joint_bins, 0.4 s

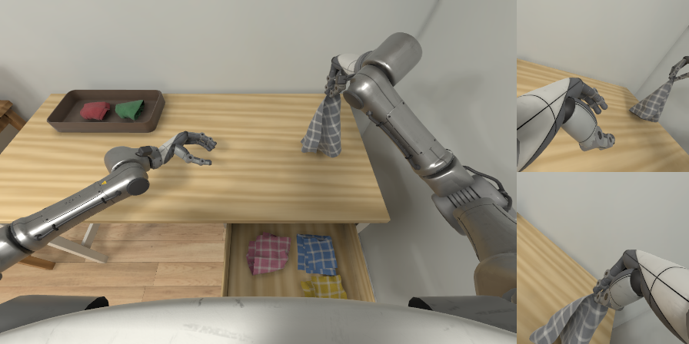R joints 36 39 -26 117 26 -82 39, 691 -216 1114, 23 4 -97, 96 16 23, 0, tips 17 41 135, 26 53 135, 7 54 137, -11 52 131. L joints 14 55 -39 118 58 -19 62, 561 156 982, -3 -88 -47, -100 5 -3, 50, tips 13 -18 134, 25 -84 136, 7 -83 136, -11 -84 132. Torso joints 834. Base. Head 0 56. Camera 126 1 1520, 56 0 -83, 0 -100 0

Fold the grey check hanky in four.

137 121 119 150 114 107 146 0 128 128 128 128 128 128 128 128 128 128 128 128 128 128 128 128 128 128 128 123 128 128 128 128 128 128 128 128 128 128 128 128 128 128 128 128 128 128
